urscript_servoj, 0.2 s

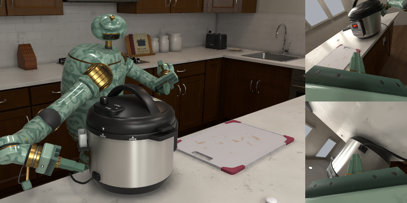R joints 140 125 -86 43 163 -130 -92, 147 -751 1011, 90 25 -35, -43 51 -74, 0. L joints 63 17 -56 123 -132 60 -47, 382 -134 1093, 7 -96 -28, -84 10 -54, 0. Torso joints 289. Camera 429 -1645 1492, -7 96 -28, 100 8 1
servoj([2.4505, 2.1768, -1.4925, 0.7434, 2.8508, -2.2747, -1.6110]) # right
rq_move(255) # right
servoj([1.0939, 0.2914, -0.9796, 2.1480, -2.3059, 1.0439, -0.8230]) # left
rq_move(255) # left
set_torso([0.289])

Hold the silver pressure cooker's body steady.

servoj([2.4443, 2.1795, -1.4678, 0.7505, 2.8654, -2.2937, -1.5863]) # right
servoj([1.1297, 0.2987, -0.9916, 2.1711, -2.3182, 1.0357, -0.7842]) # left
rq_move(254) # left
set_torso([0.279])
